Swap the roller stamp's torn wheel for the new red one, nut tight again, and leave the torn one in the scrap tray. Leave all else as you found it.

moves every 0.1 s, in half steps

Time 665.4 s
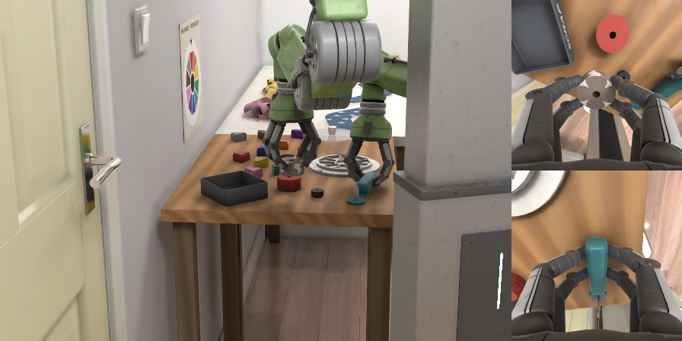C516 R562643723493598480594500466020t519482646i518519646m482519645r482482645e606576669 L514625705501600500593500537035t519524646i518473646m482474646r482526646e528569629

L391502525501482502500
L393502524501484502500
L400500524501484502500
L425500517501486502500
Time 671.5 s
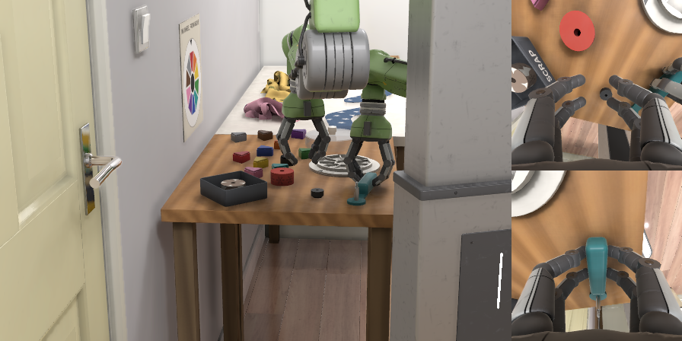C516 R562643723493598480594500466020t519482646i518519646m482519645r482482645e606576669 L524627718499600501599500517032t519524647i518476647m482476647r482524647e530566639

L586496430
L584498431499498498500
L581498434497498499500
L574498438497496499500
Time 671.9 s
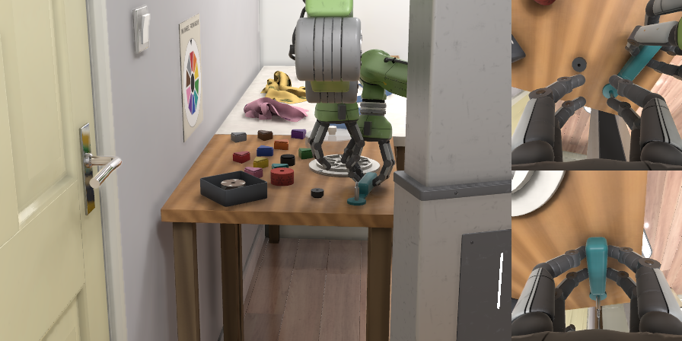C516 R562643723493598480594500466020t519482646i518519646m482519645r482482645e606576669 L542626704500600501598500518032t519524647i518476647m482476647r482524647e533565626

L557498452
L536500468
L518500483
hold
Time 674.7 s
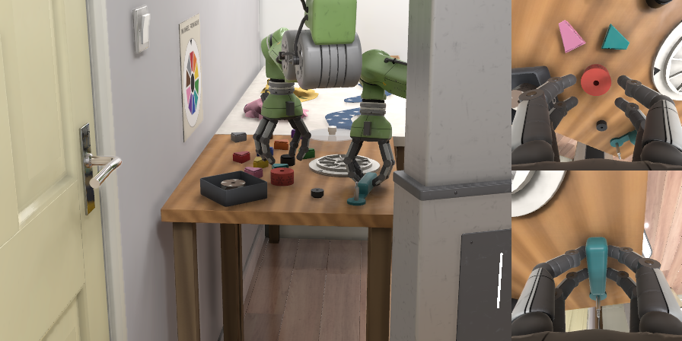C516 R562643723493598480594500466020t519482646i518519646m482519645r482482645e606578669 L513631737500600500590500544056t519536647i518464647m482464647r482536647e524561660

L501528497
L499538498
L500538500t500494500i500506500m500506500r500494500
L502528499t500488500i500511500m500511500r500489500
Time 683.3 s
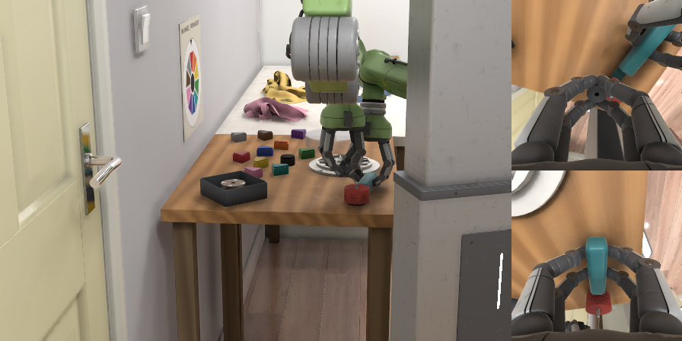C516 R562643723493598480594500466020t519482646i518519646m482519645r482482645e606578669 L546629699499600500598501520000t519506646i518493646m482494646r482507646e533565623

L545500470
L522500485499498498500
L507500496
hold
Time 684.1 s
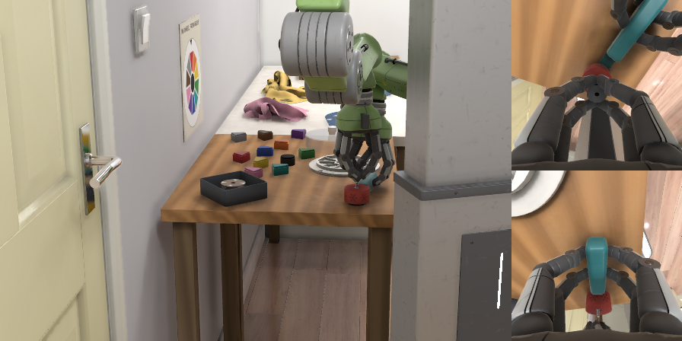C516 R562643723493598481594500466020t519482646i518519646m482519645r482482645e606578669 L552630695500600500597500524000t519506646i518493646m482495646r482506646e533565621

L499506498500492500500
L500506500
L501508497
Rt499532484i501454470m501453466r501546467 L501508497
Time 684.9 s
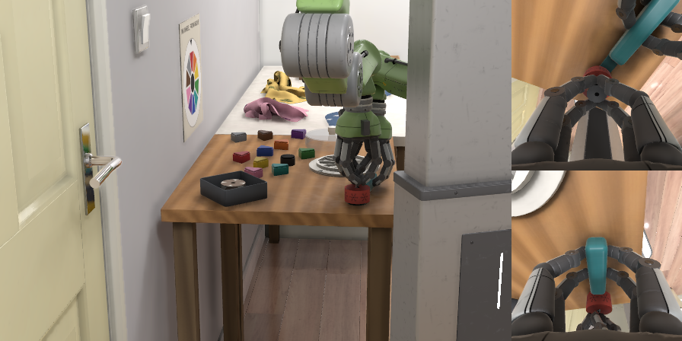C516 R562643723493598481594500466020t518482646i518519646m482519645r482482645e606578669 L552633695500600499596500527000t519506646i518493646m482495646r482506646e533566621

Le499538496
Le499526496
hold
hold
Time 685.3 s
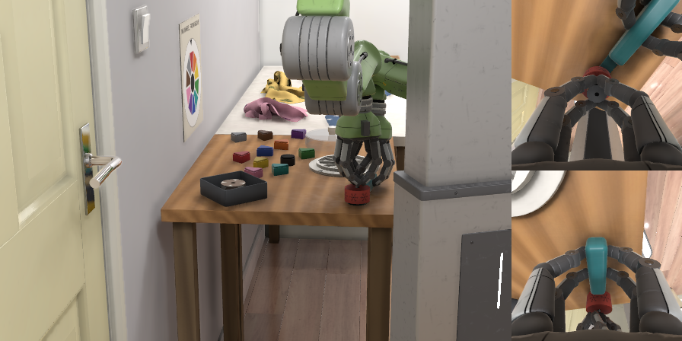C516 R562643723493598480594500466020t518482646i518519646m482519645r482482645e606578669 L552633696500600500596500527000t519506646i518493646m482495646r482506646e533570621

L501504497500512500500
L501508497500528500500
L499506498500558500500
L499500498502586499500
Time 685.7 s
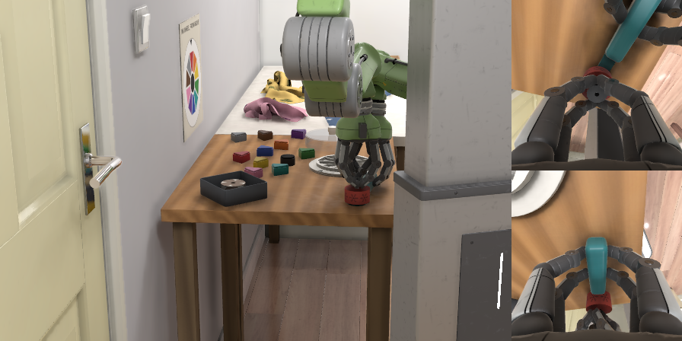C516 R562643723493598481594500466020t518482646i518519646m482519645r482482645e606578669 L552634695500600500600500505000t519505646i518494646m482495646r482506646e533571621

L499500498502602499500
L502500499500610500500
L502500499500614500500
L502500499500614500500
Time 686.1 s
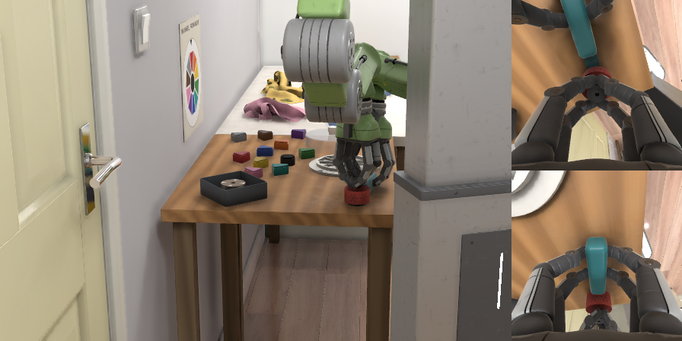C516 R562643723493598481594500466020t518482646i518519646m482519645r482482645e606578669 L552634695500600500574500433000t519505646i518494646m482495646r482506646e533574621

L500500500500614500500
L500500500500614500500
L502500499500614500500
L502500499500614500500
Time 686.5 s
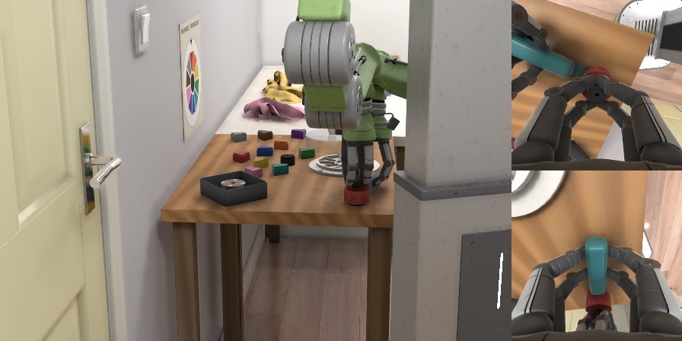C516 R562643723493598481594500466020t518482646i518519646m482519645r482482645e606578669 L552634696500600500499500400000t519505646i518494646m482496646r482506646e533576621

L501500497500614500500
L502500499500612500500
L502500499500614500500
L502500499500614500500
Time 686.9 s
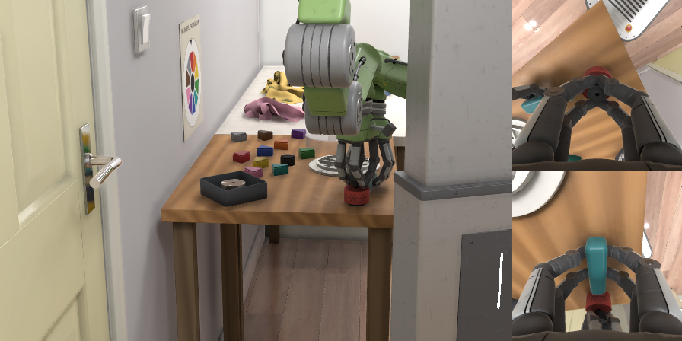C516 R562643723493598481594500466020t518482646i518519646m482519645r482482645e606578669 L552634696500600500426500433000t519505646i518494646m482496646r482506646e533579621

L501500497500614500500
L501500497500614500500
L501500497500614500500
L501500497500614500500
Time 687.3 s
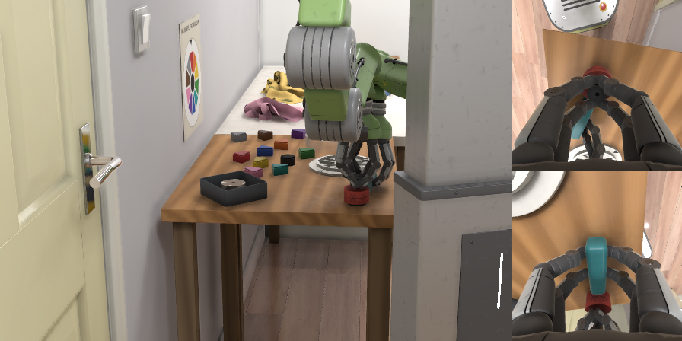C516 R562643723493598481594500466020t518482646i518519646m482519645r482482645e606578669 L552634696500600500400500500000t519505646i518494646m482496646r482506646e533582622

L501500497500614500500
L502500499500614500500
L501500497500612500500
L501500497500612500500
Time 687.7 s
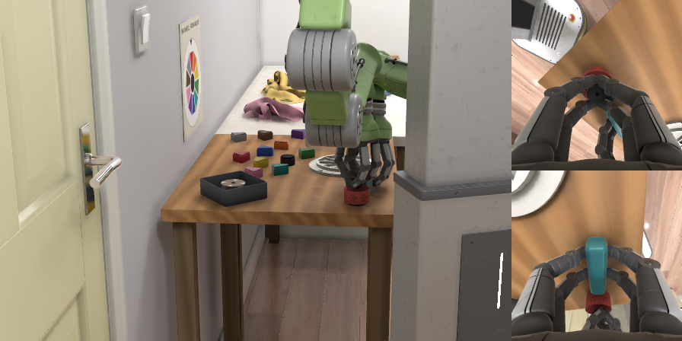C516 R562643723493598481594500466020t518482646i518519646m482519645r482482645e606578669 L552635695500600500433500575000t519505646i518494646m482496646r482506646e533585622

L501500497500614500500
L501500497500614500500
L499500498500614500500t499498498i500506497m500504497r500495497
L499500498502606499500t499508500i500494500m500492500r500506500
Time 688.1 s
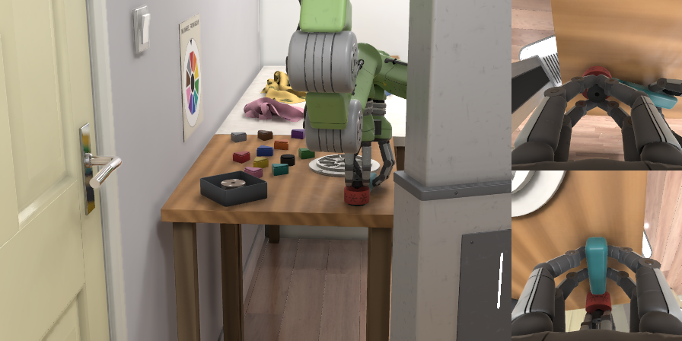C516 R562643723493598481594500466020t518482646i518519646m482519645r482482645e606578669 L552635695500600500510500599000t519505646i518494646m482496646r482506646e533588622

L499500498502568499500t499515501i500486501m500484501r500514501
L502500499t499515501i500485501m500484501r500515501
L502498499500504500500t500511501i500487501m500486501r500514501
Lt500504500i500495500m500495500r500505500
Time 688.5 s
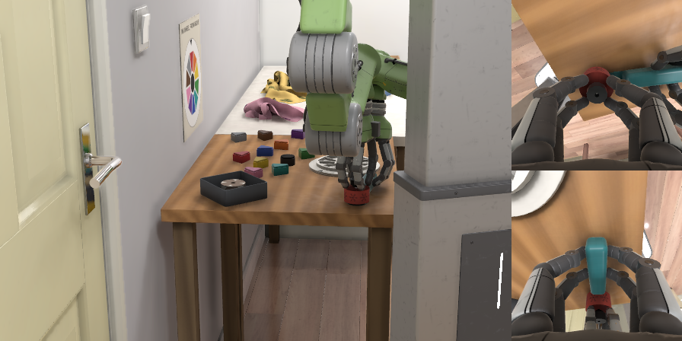C516 R562643723493598481594500466020t518482646i518519646m482519645r482482645e606578669 L552635695500600500549500587027t518522647i518479647m482479646r482521647e533589622

Lt501500500i500499500
L501500497500492500500t500499500r500499500
L501498497500452500500
L502496499500410500500
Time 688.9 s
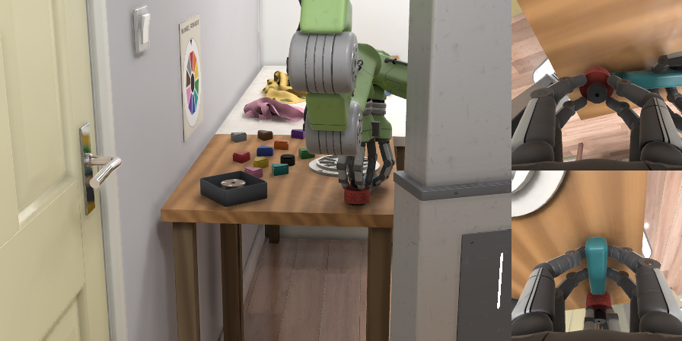C516 R562643723493598481594500466020t518482646i518519646m482519645r482482645e606578669 L552635695500600500543500590028t519522647i518478647m482478646r482522647e533588622

L502496499500392500500
L500496500501388502500
L499498498500386500500
Rt501532483 L502498499500386500500
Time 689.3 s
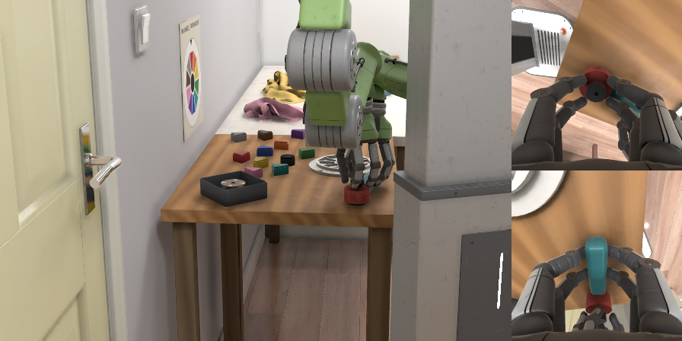C516 R562643723493598481594500466020t518482646i518519646m482519645r482482645e606578669 L552634696500600500467500594028t518522647i518478647m482478646r482522647e533585622

L501498497500386500500
L501498497500386500500
L502500499500386500500
L501500497500388500500
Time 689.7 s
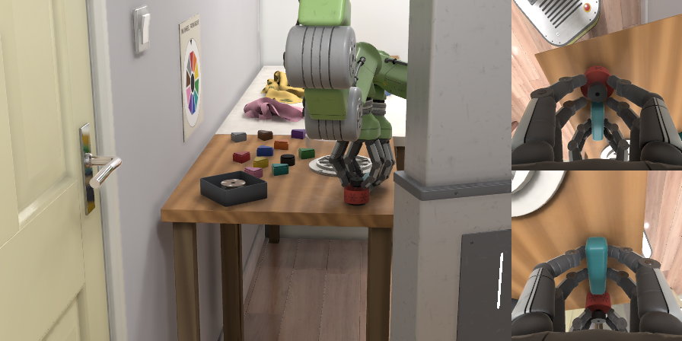C516 R562643723493598481594500466020t519482646i518519646m482519645r482482645e606578669 L552634696500600500404500528028t518522647i518478647m482478646r482522647e533581621

L501498497500388500500e500492500
L501498497500386500500
L500498500500386500500
L499500498500386500500
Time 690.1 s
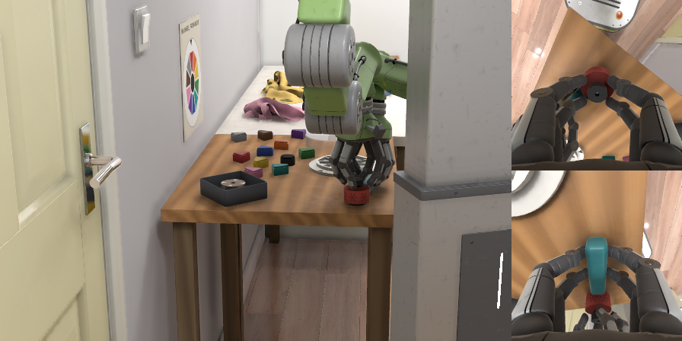C516 R562643723493598481594500466020t519482646i518519646m482519645r482482645e606578669 L552634695500600500410500457028t518522647i518478647m482478646r482522647e533578621

L501500497500386500500
L501498497500388500500
L502498499501388502500
L502498499501386502500
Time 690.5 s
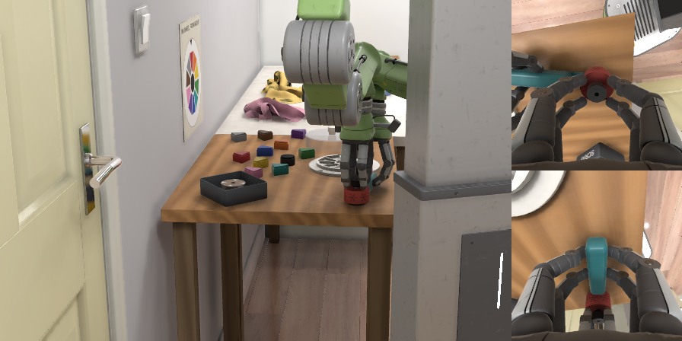C516 R562643723493598481594500466020t519482646i518519646m482519645r482482645e606578669 L552634696500600500471500404028t518522647i518478647m482478646r482522647e533574621

L501500497500386500500
L501500497502386499500t500497500i500503500m500502500r500497500e500490500
L501498497502386499500t500495500i500506500m500504500r500495500e499498498
L502498499500386500500t500495500m500504500r500495500e500500500
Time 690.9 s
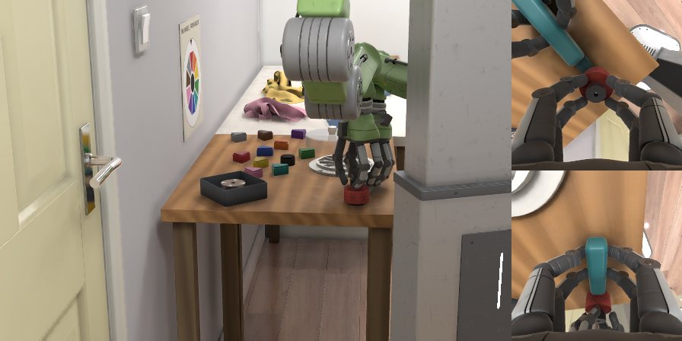C516 R562643723493598481594500466020t519482646i518519646m482519645r482482645e606578669 L552634695500600500561500421023t518519647i518480647m482479646r482520647e533572621

L500498500500388500500t500495500i500506500m500504500r500495500
L499498498500394500500t500495500i500506500m500504500r500495500
L501498497501422502500t500495500i500506500m500504500r500495500
L501500497500458500500t500495500i500506500m500504500r500495500
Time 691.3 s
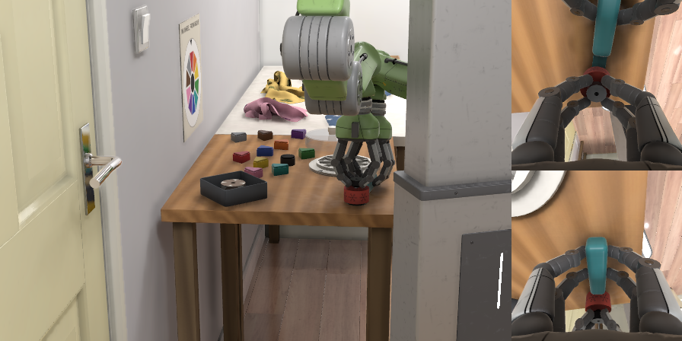C516 R562643723493598481594500466020t519482646i518519646m482519645r482482645e606578669 L552634696500600500598500481009t518513647i518487647m482484646r482514647e533569621

L501500497500504500500t500495500i500506500m500504500r500495500
L502500499500542500500t500495500i500500499m500504500r500495500
L502500499500576500500t500500499i500500499m500505500r500499500
L501502497500600500500t500501499m500505500
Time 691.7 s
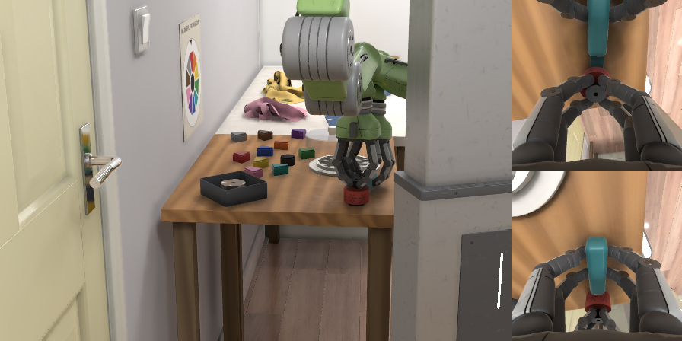C516 R562643723493598481594500466020t519482646i518519646m482519645r482482645e606578669 L552634696500600500591500458005t518508647i518488647m482488647r482511647e533570621

L501500497500612500500t500496499i500508498m500503499r500494498
L501500497500614500500t500492498i500512496m500507497r500488496
L501500497500614500500t500489496i500516493m500511494r500484493
L502500499500614500500i500514494
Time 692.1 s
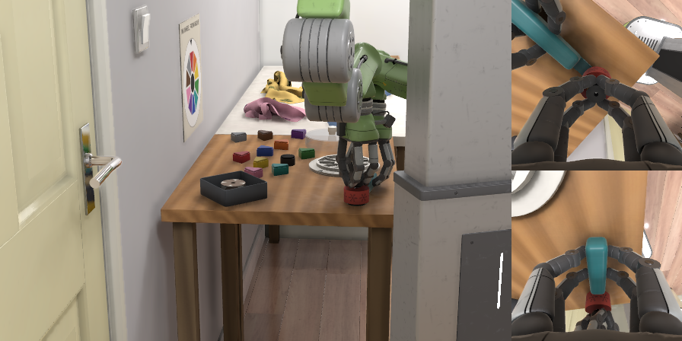C516 R562643723493598481594500466020t519482646i518519646m482519645r482482645e606578669 L552634695500600500530500405000t519506646i518492646m482492645r482507646e533573621

L502500499500614500500m500510495r500488494
L502498499500614500500
L500498500500614500500
L500498500500614500500
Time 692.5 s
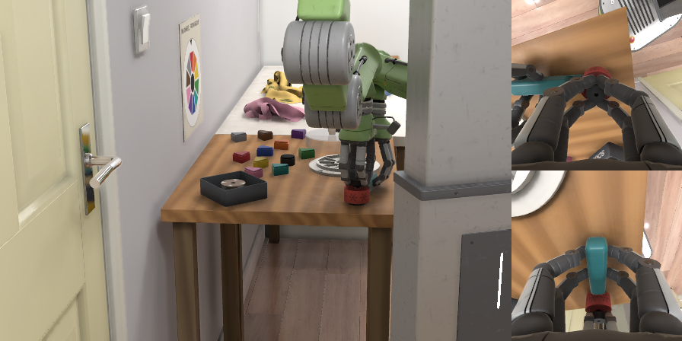C516 R562643723493598481594500466020t519482646i518519646m482519645r482482645e606578669 L552634695500600500449500414000t519505646i518493646m482493645r482507646e533576621

L502500499500612500500
L501500497500612500500
L501500497500614500500
L502498499500614500500
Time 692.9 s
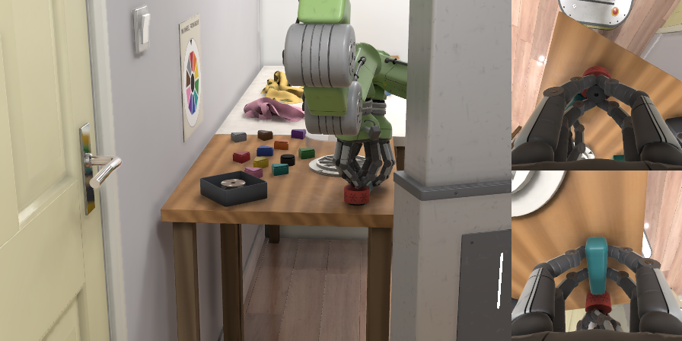C516 R562643723493598481594500466020t519482646i518519646m482519645r482482645e606578669 L552635695500600500402500480000t519505646i518493646m482493645r482506646e533579621

L502498499500614500500
L502498499500614500500
L501500497500614500500
L501500497500614500500
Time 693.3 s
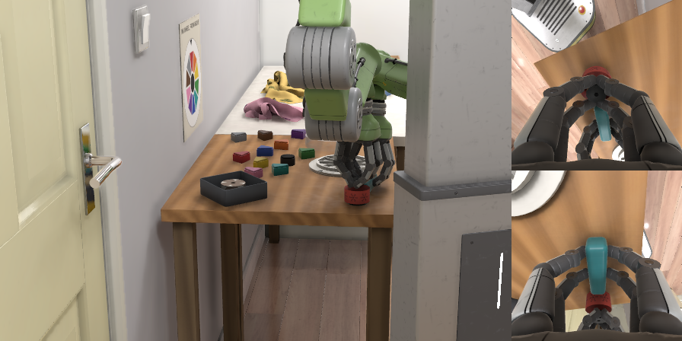C516 R562643723493598481594500466020t519482646i518519646m482519645r482482645e606578669 L552634696500600500414500550000t519505646i518493646m482493645r482506646e533582622

L501500497500612500500
L502498499500612500500m500509496
L502498499502614499500t500498498i500506497m500504498r500495497
L501498497502608499500t500508500i500495500m500494501r500506500
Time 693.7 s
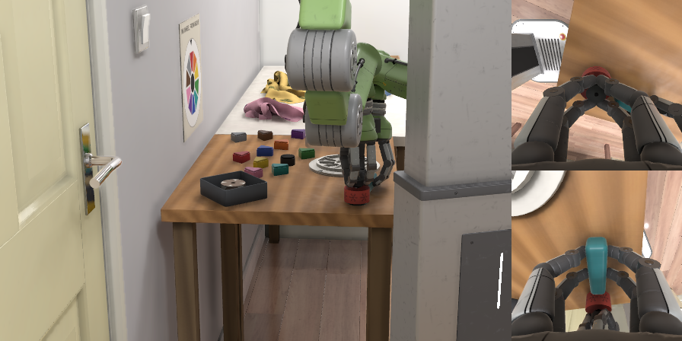C516 R562643723493598481594500466020t519482646i518519646m482519645r482482645e606578669 L552635696500600500489500599000t519506646i518493646m482492645r482507646e533585622

L501498497500568500500t499515501i500487501m500487502r500514501
Lt499515501i500485501m500486502r500515501
L502500499500504500500i500487501m500489501
Lt500503500i500495500m500496500r500505500
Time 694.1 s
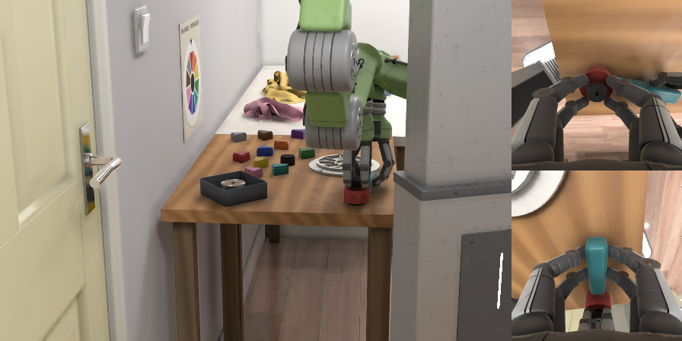C516 R562643723493598481594500466020t519482646i518519646m482519645r482482645e606578669 L552635696500600500520500598026t518521646i518479647m482479647r482521647e533586622

Li500499500r500501500
L499498498500492500500i500501500
L499498498500452500500
L499496498500412500500
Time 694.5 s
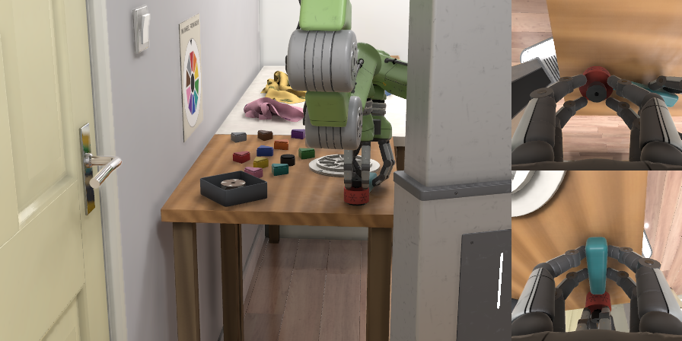C516 R562643723493598481594500466020t519482646i518519646m482519645r482482645e606578669 L552634696500600500506500600028t518522647i518478647m482478647r482522646e533585622

L499496498501390502500
L501498497501386502500
L501500497500386500500
L502498499500388500500
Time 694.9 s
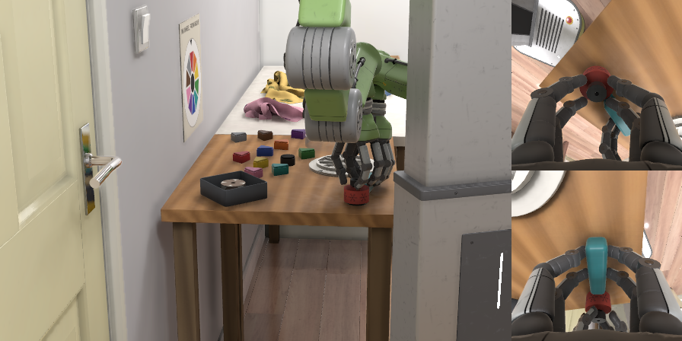C516 R562643723493598481594500466020t519482646i518519646m482519645r482482645e606578669 L552634696500600500439500579028t518522647i518478647m482478647r482522646e533582622

L501498497500388500500
L502498499500386500500
L501500497500386500500
L499500498501386502500
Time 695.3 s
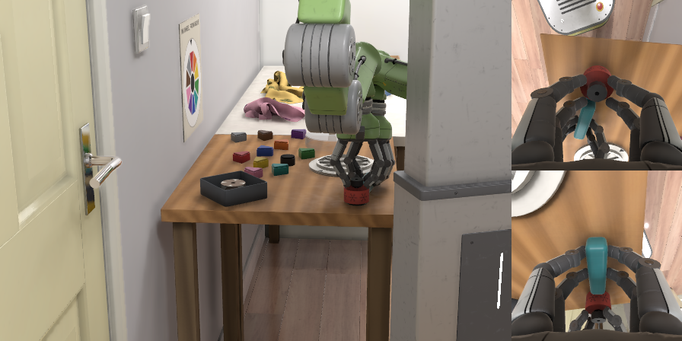C516 R562643723493598481594500466020t519482646i518519646m482519645r482482645e606578669 L552634696500600500400500508028t518522647i518478647m482478647r482522646e533578621

L501500497500386500500e500492500
L502498499502386499500
L501498497500388500500
L501498497500388500500
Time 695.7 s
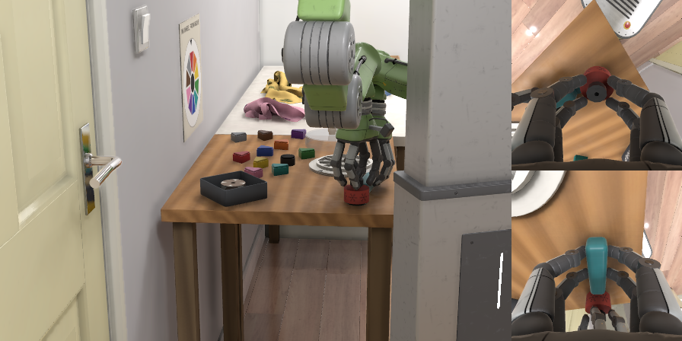C516 R562643723493598481594500466020t519482646i518519646m482519645r482482645e606578669 L552634696500600500435500424028t518522647i518478647m482478647r482522646e533575621

L502498499500386500500
L499500498501386502500t500497500i500503500m500503500r500498500
L499498498501386502500t500495500i500505500m500505500r500495500
L501498497500388500500t500495500i500506500
